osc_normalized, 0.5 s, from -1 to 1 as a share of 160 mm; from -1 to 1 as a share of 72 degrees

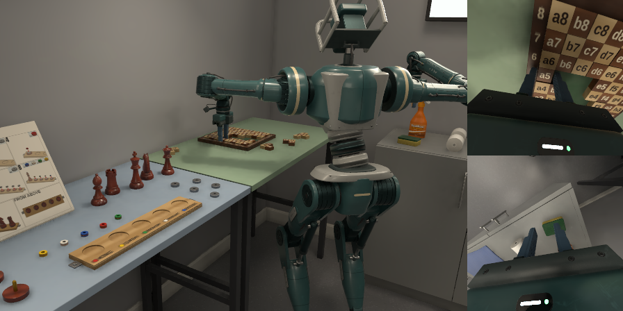R 260 -441 1012, 1 -1 -100, 87 50 0, 34. L 450 397 833, 0 -2 -100, 72 -69 1, 34. Base. Camera -1450 742 1373, 93 -19 -31, -20 -98 2

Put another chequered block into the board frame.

[0.000, 0.000, 0.000, 0.000, 0.000, 0.000, 0.38, 0.017, -0.139, 0.191, -0.001, 0.000, -0.077, 0.38, 0.000, 0.000, 0.000]
